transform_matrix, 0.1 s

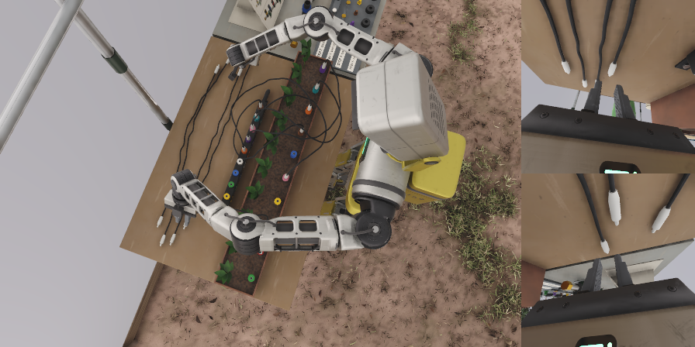R 568 -334 48, 0 -57 -82, 100 -1 0, 24. L 574 365 58, 0 57 -82, -100 1 0, 24. Base. Camera 297 321 1135, 7 -19 -98, -94 -33 0
right matrix: 0.006 1.000 -0.005 0.568 0.818 -0.007 -0.575 -0.334 -0.575 -0.001 -0.818 0.048; gripper: 0.024
left matrix: -0.004 -1.000 0.004 0.574 -0.822 0.005 0.570 0.365 -0.570 -0.001 -0.822 0.058; gripper: 0.024
base: 0.000 0.000 0.000

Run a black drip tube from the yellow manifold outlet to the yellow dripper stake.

right matrix: 0.006 1.000 -0.004 0.568 0.820 -0.007 -0.572 -0.334 -0.572 0.000 -0.820 0.046
left matrix: -0.009 -1.000 0.007 0.574 -0.820 0.012 0.573 0.365 -0.573 0.000 -0.820 0.048
